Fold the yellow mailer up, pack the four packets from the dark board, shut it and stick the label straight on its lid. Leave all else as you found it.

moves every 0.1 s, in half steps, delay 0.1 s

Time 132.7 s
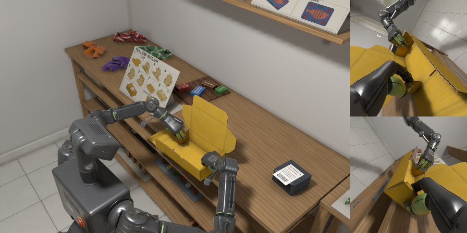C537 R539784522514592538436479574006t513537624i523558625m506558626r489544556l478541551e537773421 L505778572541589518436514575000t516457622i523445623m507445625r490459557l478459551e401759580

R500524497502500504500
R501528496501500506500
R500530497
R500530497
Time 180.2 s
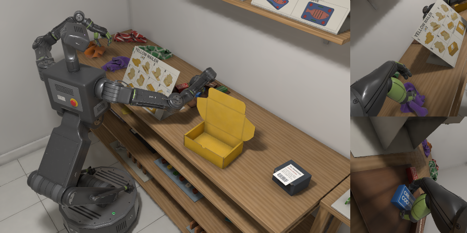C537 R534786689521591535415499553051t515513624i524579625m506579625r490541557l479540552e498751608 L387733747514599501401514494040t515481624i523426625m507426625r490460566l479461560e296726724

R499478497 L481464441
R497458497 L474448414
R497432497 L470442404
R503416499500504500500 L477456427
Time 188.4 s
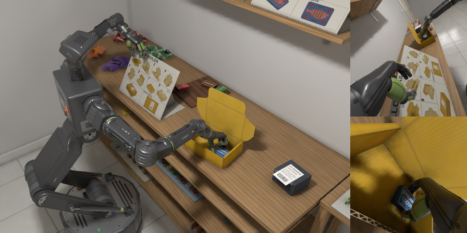C537 R554788556530591472568500573052t514512625i524579625m506579625r490543556l478542551e469737500 L444721687512599494412514546040t515481624i523426625m507426625r490460566l479461560e364722729

Rt500496500i500506500m500505500
Rt501495500i500507500m500507500r500498503l501498502
Rt501497500i500505500m500505500r500499503l500499503
Rt501499500i500502500r500498506l501498506
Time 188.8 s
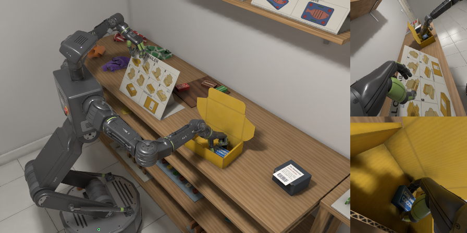C537 R554789557529591472568500573063t515507625i524585625m507585625r490542557l478541552e470737500 L445722687512599494412514546040t515481624i523426625m507426625r490460566l479461560e364722729

Rr500500504l500499503
Rt500501500r500499503l500500502
Rr500500502l501499503
Rr500500502
Rr500500502
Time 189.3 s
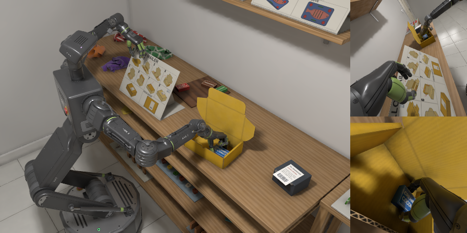C537 R554789556529591472568500573064t515507625i524586625m507586625r490541563l479539557e470737500 L444721687512599494412514546040t515481624i523426625m507426625r490460566l479461560e364722729

Rr500500502l500500502
hold
R500498500r500499501
Rr500499501
R500498500
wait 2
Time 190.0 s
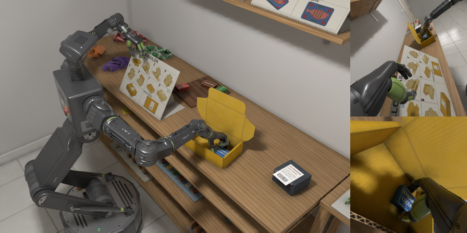C537 R554789556529591472568500573064t515507625i524586625m507586625r490540566l479539560e470737500 L444721687512599494412514546040t515481624i523426625m507426625r490460566l479461560e364722729

hold
R496478501
R496456501
R498432499
R498416499t500497500i500503500m500503500
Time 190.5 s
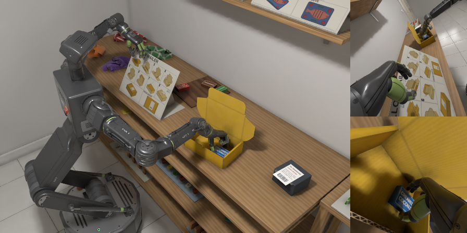C537 R554785556530591472568500573064t515507625i524586625m507586625r490540566l479539560e470736500 L444721687512599494412514546040t515481624i523426625m507426625r490460566l479461560e364722729

R498406500
R494406501t500495500i500505500m500505500
R474410502499500502500e504476501
R454414505495502505500t500496500i500503500m500504500
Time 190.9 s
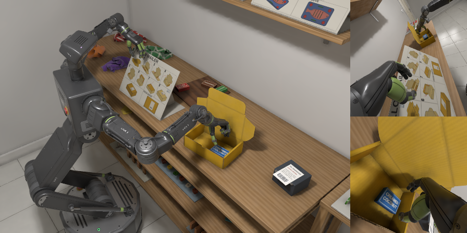C537 R554764556530591472568500573072t515504625i524590625m507590625r490540566l479539560e470731500 L444722687512599494412514546040t515481624i523426625m507426625r490460566l479461560e364722729

R442406508493504506500i500502500m500502500
R438394515494504508500
R444386522494506508500
R453384528493504506500
